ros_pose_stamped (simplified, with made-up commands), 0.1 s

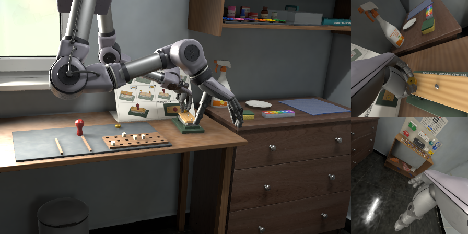R 384 -348 1072, 0 0 -100, 100 0 0, 96, tips 15 -12 123, 26 105 124, 5 106 125, -16 106 122, -40 102 103. L 443 469 872, 0 0 -100, -71 -71 0, 18, tips 17 -30 124, 22 -65 125, 5 -61 125, -12 -43 56, -28 -40 51. Base. Camera 81 -1423 1413, 16 94 -29, 99 -15 6
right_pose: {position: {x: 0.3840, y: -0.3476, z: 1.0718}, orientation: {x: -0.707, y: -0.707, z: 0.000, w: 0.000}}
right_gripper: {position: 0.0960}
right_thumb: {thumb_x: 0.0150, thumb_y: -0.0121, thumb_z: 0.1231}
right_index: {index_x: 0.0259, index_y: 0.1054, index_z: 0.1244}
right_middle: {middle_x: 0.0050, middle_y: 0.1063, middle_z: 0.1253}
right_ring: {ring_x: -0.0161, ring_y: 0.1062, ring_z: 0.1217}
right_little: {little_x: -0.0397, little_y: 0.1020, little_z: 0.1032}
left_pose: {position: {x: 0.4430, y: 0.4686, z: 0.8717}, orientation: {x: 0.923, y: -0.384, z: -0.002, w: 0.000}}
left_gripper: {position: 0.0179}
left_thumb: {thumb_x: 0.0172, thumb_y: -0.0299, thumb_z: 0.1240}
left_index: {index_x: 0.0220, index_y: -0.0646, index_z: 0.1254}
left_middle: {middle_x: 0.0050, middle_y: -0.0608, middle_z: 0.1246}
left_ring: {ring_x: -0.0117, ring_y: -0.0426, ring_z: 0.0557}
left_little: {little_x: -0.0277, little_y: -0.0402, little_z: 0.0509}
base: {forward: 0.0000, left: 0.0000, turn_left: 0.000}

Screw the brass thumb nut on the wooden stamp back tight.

right_pose: {position: {x: 0.3846, y: -0.3479, z: 1.0720}, orientation: {x: -0.707, y: -0.707, z: 0.000, w: 0.000}}
right_thumb: {thumb_x: 0.0150, thumb_y: -0.0120, thumb_z: 0.1231}
left_pose: {position: {x: 0.4439, y: 0.4679, z: 0.8723}, orientation: {x: 0.922, y: -0.387, z: -0.001, w: 0.001}}
left_gripper: {position: 0.0189}
left_thumb: {thumb_x: 0.0176, thumb_y: -0.0299, thumb_z: 0.1238}
left_index: {index_x: 0.0220, index_y: -0.0654, index_z: 0.1252}
left_middle: {middle_x: 0.0050, middle_y: -0.0617, middle_z: 0.1245}
left_ring: {ring_x: -0.0116, ring_y: -0.0426, ring_z: 0.0556}
left_little: {little_x: -0.0275, little_y: -0.0403, little_z: 0.0508}
